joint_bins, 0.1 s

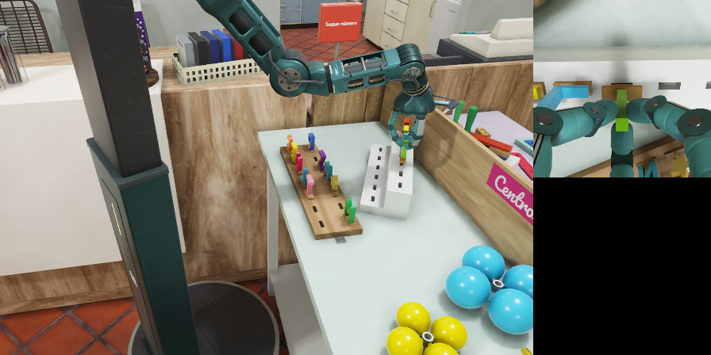R joints 37 32 71 27 -73 136, 532 -281 152, 1 -1 -100, -99 -11 -1, 8, tips 0 -13 152, 11 6 152, -11 6 151. Torso joints 833. Base. Camera -312 -825 677, 48 67 -56, 81 -58 -1

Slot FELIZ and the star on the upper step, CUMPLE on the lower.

128 128 127 128 130 127 0 128 128 128 128 128 128 128 128 128 128 128 128 128
